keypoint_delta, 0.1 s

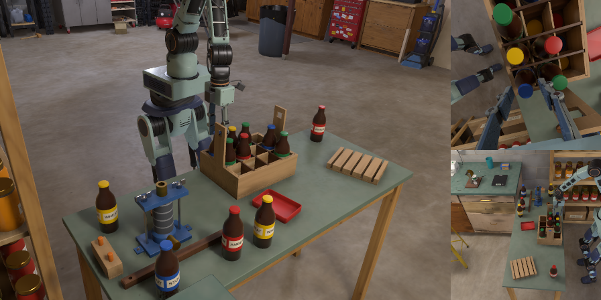R 0 605 1202, 0 100 -1, 62 -1 -79, 58. Base. Camera 779, 2 49 87, 100 -5 0

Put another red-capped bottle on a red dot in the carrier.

R500490501 B500500500
